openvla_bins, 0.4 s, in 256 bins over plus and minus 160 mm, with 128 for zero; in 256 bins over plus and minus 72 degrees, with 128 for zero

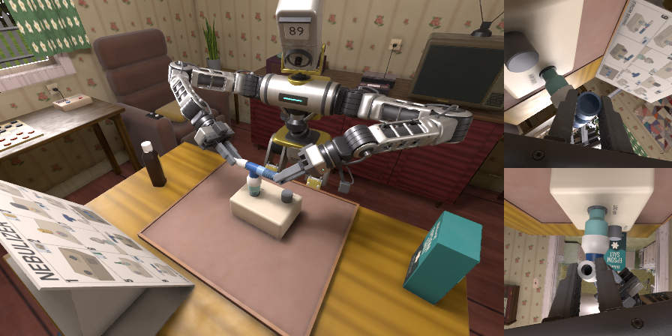R -50 -24 687, 63 75 -21, 58 -28 76, 17. L 75 28 615, -85 43 31, -42 -19 -89, 24. Base. Camera 584, -3 -79 -62

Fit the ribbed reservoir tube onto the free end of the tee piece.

127 128 128 128 128 129 82 128 128 128 128 128 128 95 128 128 128
